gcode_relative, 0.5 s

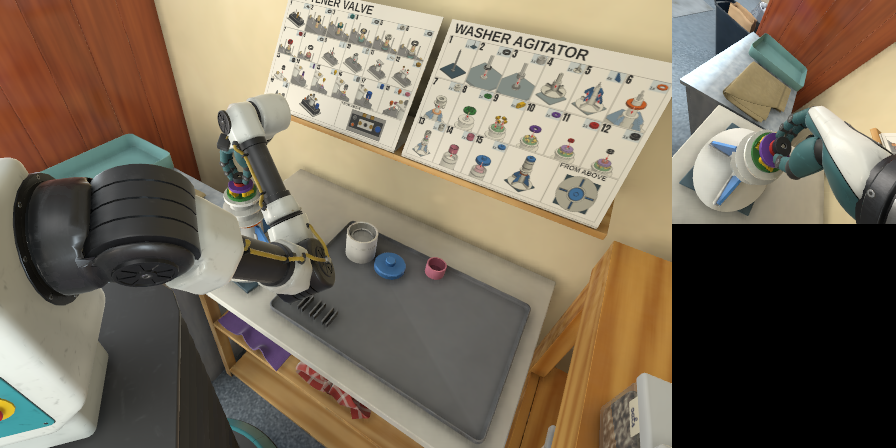R 468 -283 277, 0 0 -100, 81 59 0, 22, tips 14 31 124, 26 68 125, 7 69 125, -10 40 63, -21 40 56. Base. Camera -299 -286 820, 70 -22 -68, -27 -96 3

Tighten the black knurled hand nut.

G91 G1 X-0.1 Y0.7 Z0.5 A-0.1 B0.1 C-14.9 S7.7
M100 (thumb) 0.7 1.1 -1.3
M100 (index) -0.9 -0.9 -1.2
M100 (middle) -0.3 -0.7 -1.3
M100 (ring) 0.1 -0.1 -2.9
M100 (little) -0.5 0.5 -2.8
